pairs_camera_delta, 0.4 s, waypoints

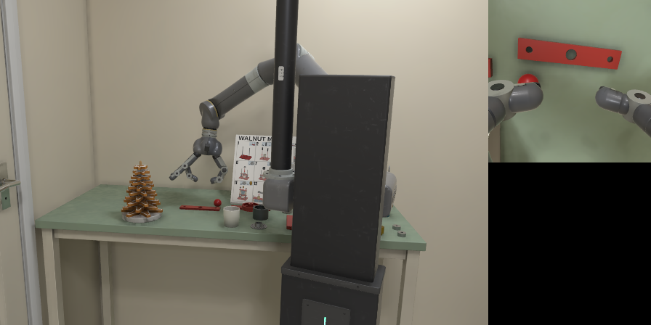R -156 75 1595, -12 99 6, -99 -12 -1, 47, tips 0 -36 158, 30 118 163, 0 34 160, -30 123 158. Base. Camera 491, 2 -98 -19

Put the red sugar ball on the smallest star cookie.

position x=+50 y=+61 z=+40 rotation rx=-1.5 ry=-14.6 rz=-2.7 grip=+1 thumb thumb_x=+0 thumb_y=+0 thumb_z=+0 index index_x=+0 index_y=+7 index_z=-6 middle middle_x=+0 middle_y=+0 middle_z=+0 ring ring_x=+0 ring_y=+2 ring_z=-2 | base forward=+0 left=+0 turn_left=+0.0
